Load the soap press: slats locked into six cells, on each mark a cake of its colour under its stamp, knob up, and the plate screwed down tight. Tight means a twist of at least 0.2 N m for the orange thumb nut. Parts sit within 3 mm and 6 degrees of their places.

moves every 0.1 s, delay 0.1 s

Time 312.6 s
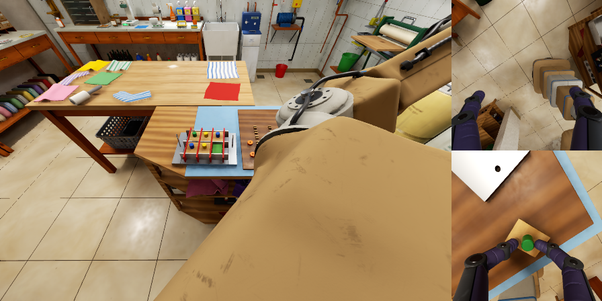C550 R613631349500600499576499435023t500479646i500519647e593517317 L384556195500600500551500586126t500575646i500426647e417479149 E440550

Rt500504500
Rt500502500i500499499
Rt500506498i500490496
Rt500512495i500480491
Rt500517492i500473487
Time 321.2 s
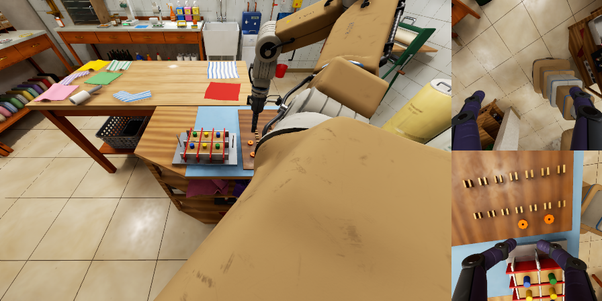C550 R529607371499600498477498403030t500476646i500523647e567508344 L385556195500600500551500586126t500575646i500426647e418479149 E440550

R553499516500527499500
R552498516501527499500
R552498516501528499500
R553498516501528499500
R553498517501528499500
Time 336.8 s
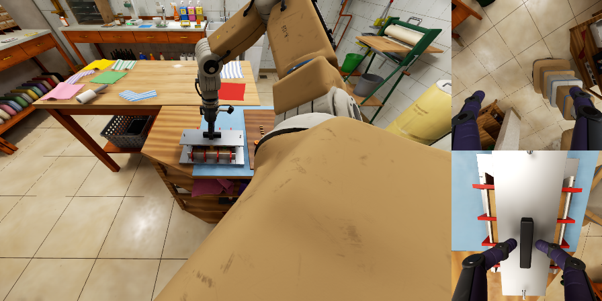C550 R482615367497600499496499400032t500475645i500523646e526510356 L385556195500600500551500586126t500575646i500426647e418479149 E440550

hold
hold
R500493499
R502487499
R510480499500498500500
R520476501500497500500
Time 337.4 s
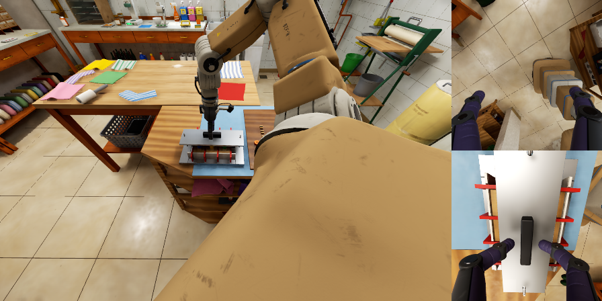C550 R482613367497600499496499400036t500473645i500526646e527509356 L385556195500600500551500586126t500575646i500426647e418479149 E440550

R533479503500494500500
R545486504500493499500
R552492505501491498500
R554495505501491498500
R554498504500491498500
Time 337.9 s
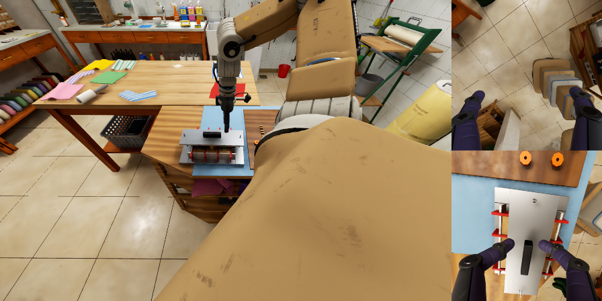C550 R500604369497600500507500400036t500473645i500526646e547508353 L385556195500600500551500586126t500575646i500426647e418479149 E440550

R555501504500491498500
R554504504501491498500e529493482
R550507503501492498500e521487482
R543512502501493498500
R532517502501494499500
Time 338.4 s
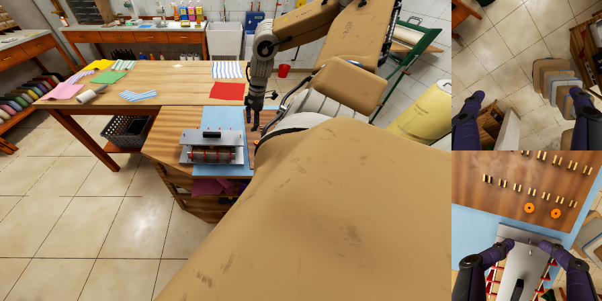C550 R526606371499600499522500403036t500473645i500526646e565508345 L385556195500600500551500586126t500575646i500426647e418479149 E440550

R520524501
R510528500
R504524499
R501516499
R500508498
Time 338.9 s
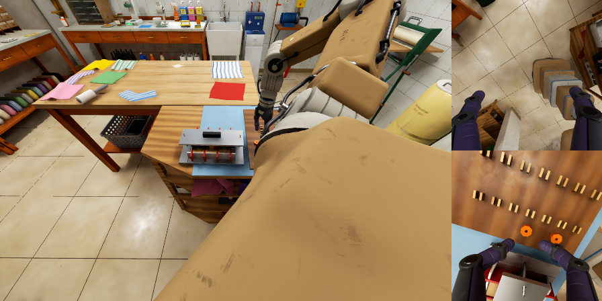C550 R535619372500600500527500404036t500473645i500526646e567512346 L385556195500600500551500586126t500575646i500426647e417479149 E440550

hold
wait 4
R500498499
hold
R500498499
hold
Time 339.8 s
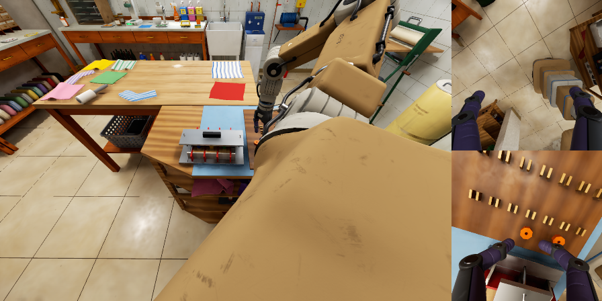C550 R535621373500600500527500404036t500473645i500526646e567514346 L385556195500600500551500586126t500575646i500426647e418479149 E440550

hold
R500505499500503500500
R500513500500506500500
R500521500500508500500
R500525499500507500500
R500522499501505500500
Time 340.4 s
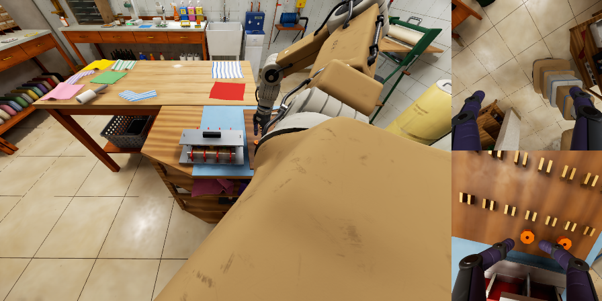C550 R535628373500600500519500402036t500473645i500526646e566518348 L385556195500600500551500586126t500575646i500426647e418479149 E440550

R500515498501502500500
R500506498
hold
R501498499
hold
Rt500504500i500496500
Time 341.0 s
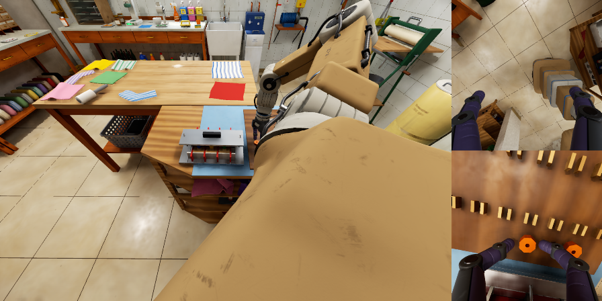C550 R535634373500600500516500401036t500473645i500526646e566523350 L385556195500600500551500586126t500575646i500426647e418479149 E440550

hold
Ri500496500
Rt500504500i500496500
Ri500496500
Rt500503500i500496500
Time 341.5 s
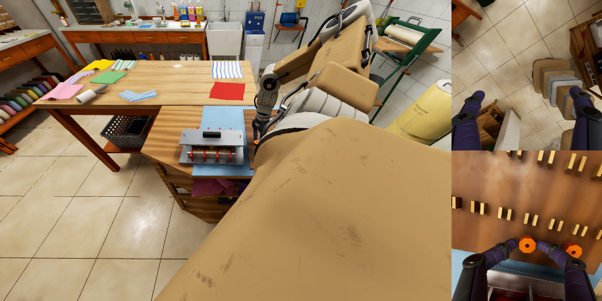C550 R535634373500600500516500401026t500478645i500521646e566523350 L385556195500600500551500586126t500575646i500426647e418479149 E440550

Rt500504500i500496500
Rt500501500i500497499
Rt500505499i500491497
Rt500509496i500485494
R500498499t500510496i500485494
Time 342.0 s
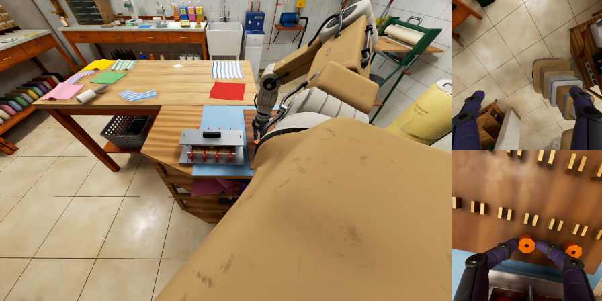C550 R535634373500600500517500401022t500480646i500519646e566523350 L385556195500600500551500586126t500575646i500426647e418479149 E440550

R500492499t500511496i500485495
R500484498
R500471498500499500500
R500461498
R499454498500497500500
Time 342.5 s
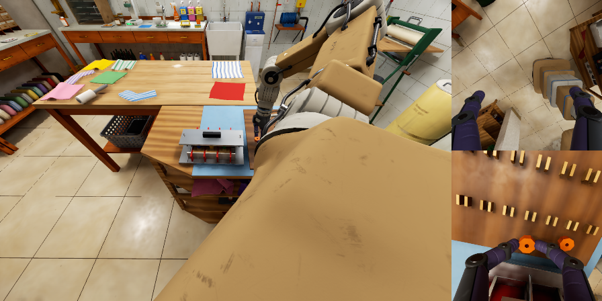C550 R535626373500600501517501402021t500481645i500519646e566519349 L385556195500600500551500586126t500575646i500426647e418479149 E440550

R499452498500494500500
R496451498499488500500
R493456497499481500500
R490471496499473500500
R488488495500468500500
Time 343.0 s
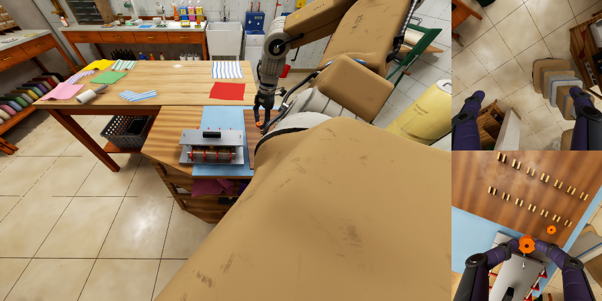C550 R532603372500600501538501407021t500481645i500519646e567504341 L385556195500600500551500586126t500575646i500426647e418479149 E440550

R487497494500465500500
R487499494500465500500
R487499494499464500500
R488498494499465500500
R487498494500464501500
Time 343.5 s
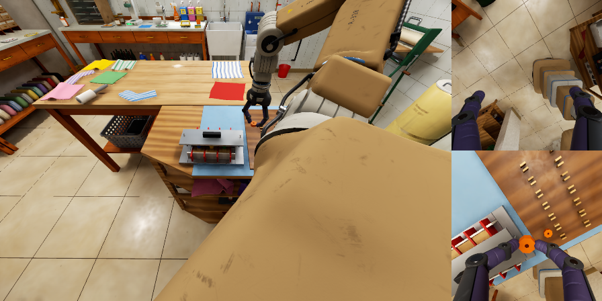C550 R526602370500600500585500447021t500481645i500519646e564502342 L385556195500600500551500586126t500575646i500426647e418479149 E440550

R487498495500465501500
R487498495500465501500
R487499495500465500500
R487499494501465501500
R488498494500465501500
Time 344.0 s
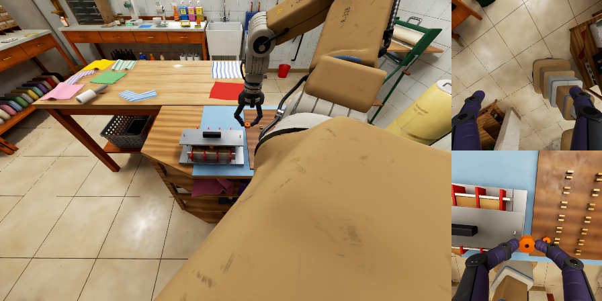C550 R519602368500600500600500508021t500481645i500519646e559501345 L385556195500600500551500586126t500575646i500426647e418479149 E440550

R489498495500467501500
R490498496500471500500
R492498496500479500500
R495498497500487500500
R498499498500494500500
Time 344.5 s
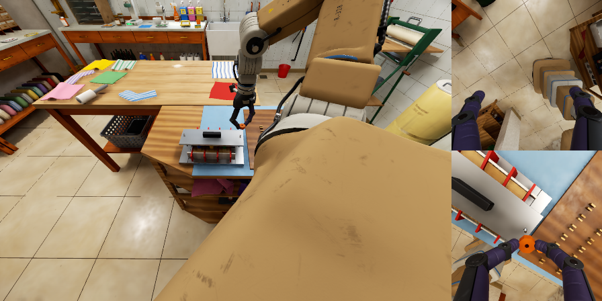C550 R513602366500600499584501555021t500481645i500519646e554499346 L385556195500600500551500586126t500575646i500426647e418479149 E440550

hold
hold
R501498498
R501499498
R501502498
R500507499501499500500
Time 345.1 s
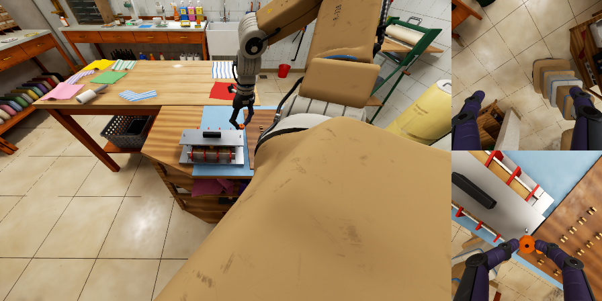C550 R513602366500600499582501557021t500481645i500519646e553499346 L385556195500600500551500586126t500575646i500426647e418479149 E440550

R500511499
R500514499
R500513499
R500510499
R501504498
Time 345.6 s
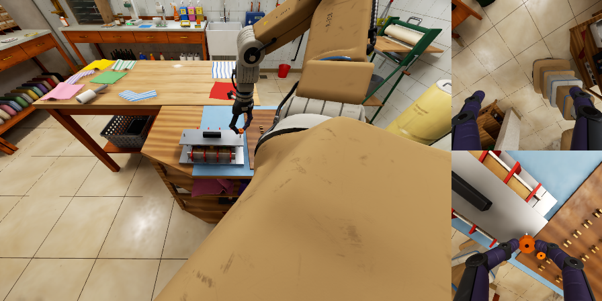C550 R513609366500600500581500558021t500481645i500519646e552503349 L385556195500600500551500586126t500575646i500426647e418479149 E440550

R501500498
hold
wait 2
R500500499
R500502499
R501503499
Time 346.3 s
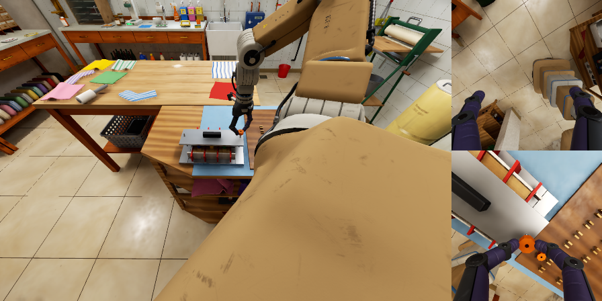C550 R513610366500600500581500558021t500481645i500519646e552504350 L385556195500600500551500586126t500575646i500426647e418479149 E440550

R501503499
R501503498
R500504498
R500504498
R501504499
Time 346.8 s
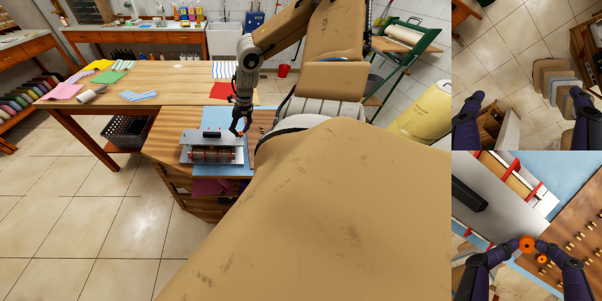C550 R513613366500600500581500558021t500481645i500519646e552506351 L385556195500600500551500586126t500575646i500426647e418479149 E440550

R501503499
R501502499
hold
R501498499
hold
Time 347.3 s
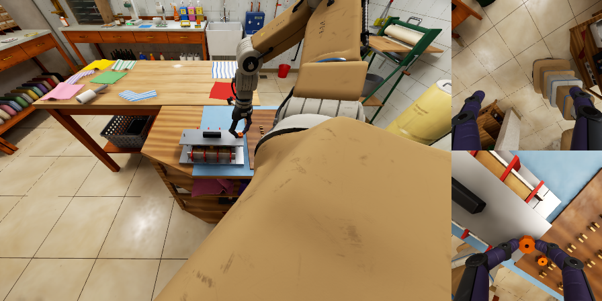C550 R513614367500600500581500558021t500481645i500519646e552508352 L385556195500600500551500586126t500575646i500426647e418479149 E440550

hold
R501499498
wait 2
R501499498500514500500
R501499498500529500500t500514495i500477491
R501499498500542500500t500516494i500476490
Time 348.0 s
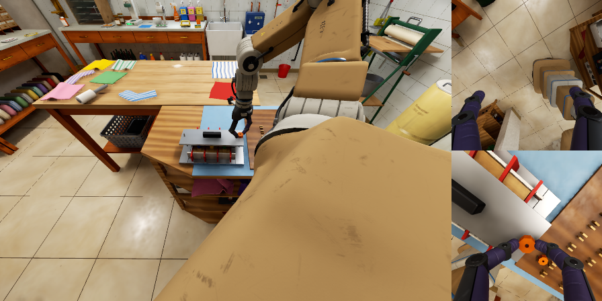C550 R513614366500600500585500552021t500481645i500519646e552508351 L385556195500600500551500586126t500575646i500426647e418479149 E440550

R500499498500550500500i500475489
R500498498501554500500
R500498498501553500500
R500499498500554500500
R500499498500554500500
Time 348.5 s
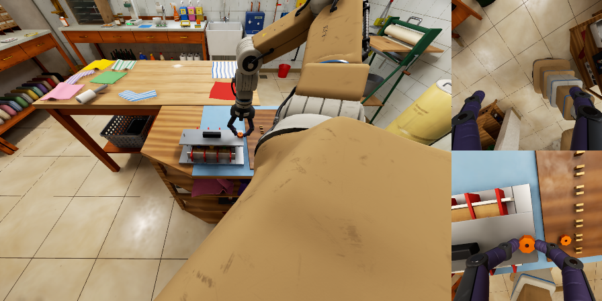C550 R513614366500600501595500470020t500481645i500518646e554511352 L385556195500600500551500586126t500575646i500426647e418479149 E440550

R500498498500554500500
R500498498500554500500
R500498499500554500500
R499498499500553500500
R499499499500554500500
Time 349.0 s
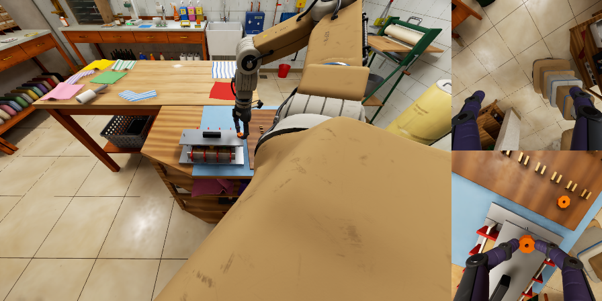C550 R513614366501600500530500405020t500481645i500518646e556516353 L385556195500600500551500586126t500575646i500426647e418479149 E440550

R500498499500555500500
R500498499501555500500
R499498499501554500500
R499498499500554500500e501505501
R500498499500554501500
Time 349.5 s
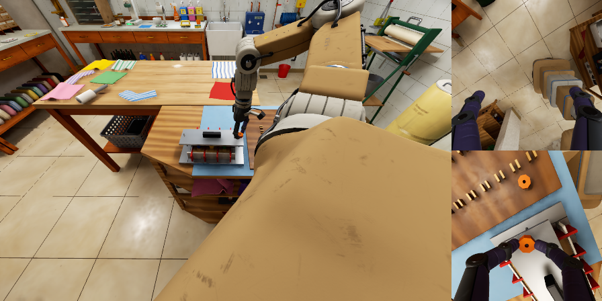C550 R513614366501600500438500422020t500481645i500518646e558520354 L385556195500600500551500586126t500575646i500426647e418479149 E440550

R500498499501554500500e499497500
R500498500501553500500e498495500
R500498500500555500500
R500498500500554501500e501505500
R500498500500555501500e499497499
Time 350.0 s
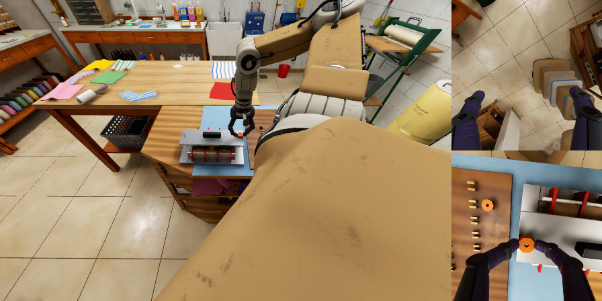C550 R513615366500600499400501505020t500481645i500518646e558520354 L385556195500600500551500586126t500575646i500426647e418479149 E440550

R500498499501554500500
R501498499501554500500
R501498499500552500500
R501498499500547500500
R501498499500538500500
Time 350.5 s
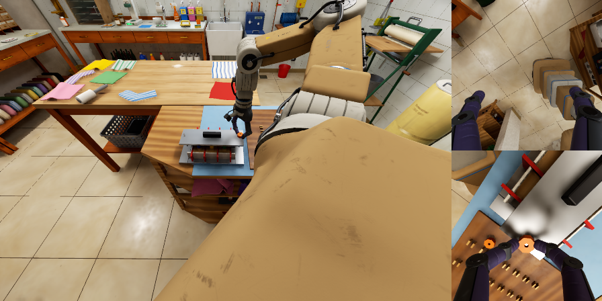C550 R513614366500600500447500585020t500481646i500518646e559521353 L385556195500600500551500586126t500575646i500426647e418479149 E440550

R501498499501522500500
hold
R501498499500501500500
hold
hold
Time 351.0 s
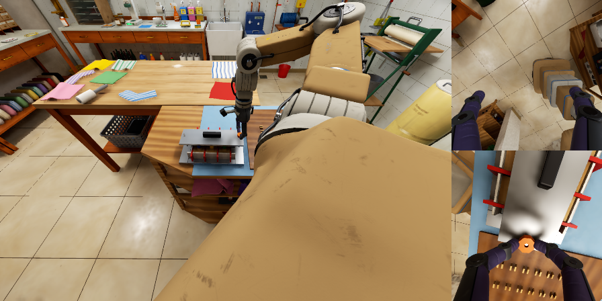C550 R513614366500600500480500598020t500481646i500518646e560523354 L385556195500600500551500586126t500575646i500426647e418479149 E440550

R501499498500498500500t500513495i500482493
R501499498500495500500t500504498i500494498e499496500
R501499498500489500500t500499500i500501500
R501499498500481500500t500497500i500503500
R501499498500473501500t500495500i500504500
